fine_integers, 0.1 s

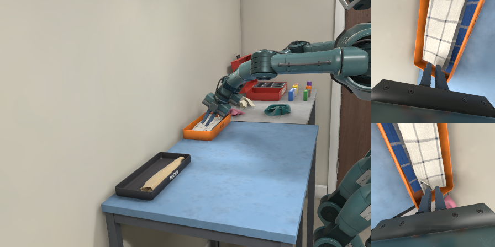R 668 -201 66, 55 -1 -84, 84 1 55, 10. L 659 18 72, 57 0 -82, -82 0 -57, 10. Base. Camera 125 1398 499, 40 -87 -28, -92 -40 -7
66774,-20108,6585,18807,18946,5531,1031,65880,1845,7229,-18780,18806,-5869,1028,0,0,0

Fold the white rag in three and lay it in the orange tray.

66678,-20071,6695,18805,18949,5533,1031,65781,1874,7327,-18772,18799,-5882,1028,2,21,1
